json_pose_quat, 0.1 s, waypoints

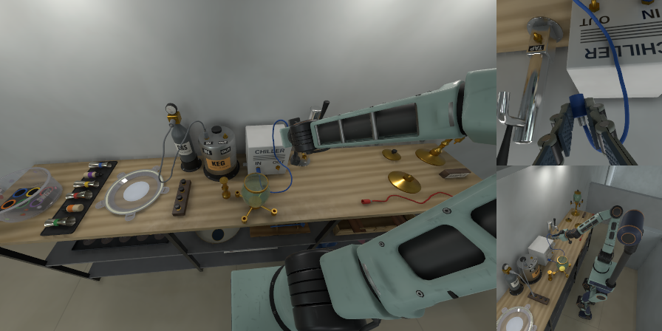R 535 -87 278, 80 -18 -58, 4 97 -25, 19. Base. Head -5 47. Camera -1 128 684, 68 -6 -73, -9 -100 0
{"arm": {"position": [0.535, -0.087, 0.278], "rotation": [0.444, -0.041, 0.887, -0.121], "gripper": 0.019}, "base": [0.000, 0.000, 0.000], "head": [-0.085, 0.821]}

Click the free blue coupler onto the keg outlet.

{"arm": {"position": [0.544, -0.059, 0.280], "rotation": [0.458, 0.000, 0.883, -0.102], "gripper": 0.000}, "head": [-0.082, 0.821]}
